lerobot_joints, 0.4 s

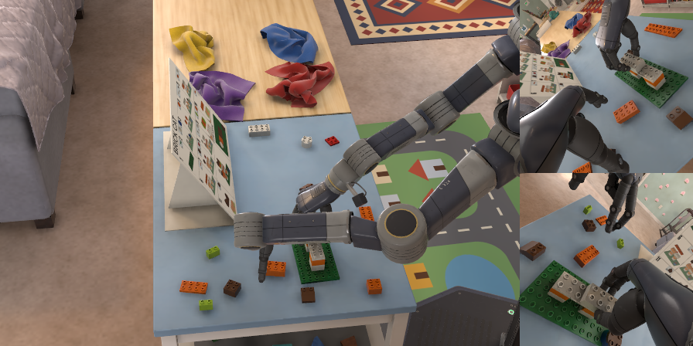R joints -25 45 -44 58 8 -61 38, 492 212 829, 1 1 -100, 88 48 1, 25, tips 14 25 124, 23 65 124, 5 65 124, -10 43 56, -22 42 51. L joints 47 72 -83 35 111 -81 -96, 559 375 873, 0 0 -100, -21 98 0, 96, tips 15 11 123, 23 -103 125, 6 -104 125, -9 -40 66, -21 -39 59. Torso joints 603. Base. Camera 182 1436 2138, 26 -70 -66, -94 -33 -1
{"right_j1.pos": -25.5, "right_j2.pos": 44.6, "right_j3.pos": -43.8, "right_j4.pos": 57.9, "right_j5.pos": 7.5, "right_j6.pos": -61.2, "right_j7.pos": 38.4, "right_grip.pos": 26, "right_thumb_x.pos": 14.1, "right_thumb_y.pos": 24.6, "right_thumb_z.pos": 123.9, "right_index_x.pos": 23.1, "right_index_y.pos": 64.9, "right_index_z.pos": 124.4, "right_middle_x.pos": 5.0, "right_middle_y.pos": 65.0, "right_middle_z.pos": 123.6, "right_ring_x.pos": -10.0, "right_ring_y.pos": 43.2, "right_ring_z.pos": 55.7, "right_little_x.pos": -22.0, "right_little_y.pos": 42.1, "right_little_z.pos": 50.5, "left_j1.pos": 47.4, "left_j2.pos": 72.4, "left_j3.pos": -83.0, "left_j4.pos": 35.1, "left_j5.pos": 110.9, "left_j6.pos": -81.3, "left_j7.pos": -96.0, "left_grip.pos": 100, "left_thumb_x.pos": 15.4, "left_thumb_y.pos": 10.7, "left_thumb_z.pos": 123.5, "left_index_x.pos": 23.4, "left_index_y.pos": -102.6, "left_index_z.pos": 125.3, "left_middle_x.pos": 6.0, "left_middle_y.pos": -103.9, "left_middle_z.pos": 125.2, "left_ring_x.pos": -9.5, "left_ring_y.pos": -39.8, "left_ring_z.pos": 65.5, "left_little_x.pos": -21.4, "left_little_y.pos": -38.7, "left_little_z.pos": 59.4, "t1.pos": 603.2, "forward.pos": 0.0, "left.pos": 0.0, "turn_left.pos": 0.0}

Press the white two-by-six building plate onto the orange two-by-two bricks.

{"right_j1.pos": -24.6, "right_j2.pos": 44.9, "right_j3.pos": -45.6, "right_j4.pos": 58.6, "right_j5.pos": 8.4, "right_j6.pos": -62.0, "right_j7.pos": 39.1, "right_grip.pos": 33, "right_thumb_x.pos": 14.2, "right_thumb_y.pos": 20.3, "right_thumb_z.pos": 124.0, "right_index_x.pos": 23.4, "right_index_y.pos": 68.9, "right_index_z.pos": 124.5, "right_middle_x.pos": 5.0, "right_middle_y.pos": 68.8, "right_middle_z.pos": 124.0, "right_ring_x.pos": -10.3, "right_ring_y.pos": 42.6, "right_ring_z.pos": 55.9, "right_little_x.pos": -21.2, "right_little_y.pos": 41.3, "right_little_z.pos": 50.9, "left_j1.pos": 46.9, "left_j2.pos": 68.7, "left_j3.pos": -83.6, "left_j4.pos": 40.3, "left_j5.pos": 108.5, "left_j6.pos": -76.2, "left_j7.pos": -92.0, "left_grip.pos": 65, "left_thumb_x.pos": 14.5, "left_thumb_y.pos": -9.9, "left_thumb_z.pos": 123.7, "left_index_x.pos": 23.2, "left_index_y.pos": -84.6, "left_index_z.pos": 125.1, "left_middle_x.pos": 5.9, "left_middle_y.pos": -82.2, "left_middle_z.pos": 125.1, "left_ring_x.pos": -9.5, "left_ring_y.pos": -39.8, "left_ring_z.pos": 64.9, "left_little_x.pos": -21.2, "left_little_y.pos": -38.7, "left_little_z.pos": 59.4, "t1.pos": 602.9, "forward.pos": 0.0, "left.pos": 0.1, "turn_left.pos": 0.0}
